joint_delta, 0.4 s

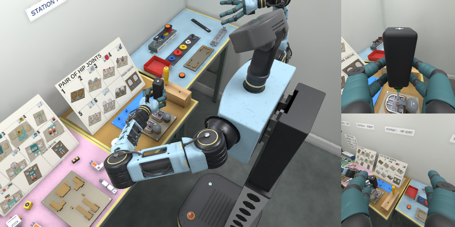R joints -3 51 75 141 -72 90 -89, 326 -328 520, 84 45 -29, 49 -87 7, 112, tips 19 -66 131, 19 66 131, -19 66 131, -19 -66 131. L joints 73 44 -107 103 22 19 134, 460 -39 194, 20 -96 -20, -98 -20 0, 35, tips 19 26 131, 19 -25 130, -19 -25 130, -19 27 131. Torso joints 751. Base. Camera -69 662 1155, 34 -52 -79, -84 -55 0

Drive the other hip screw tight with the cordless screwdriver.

R499502497499498498500500 L496497499494500501498485t500474490i500535483m501535483r501460479 B500500500
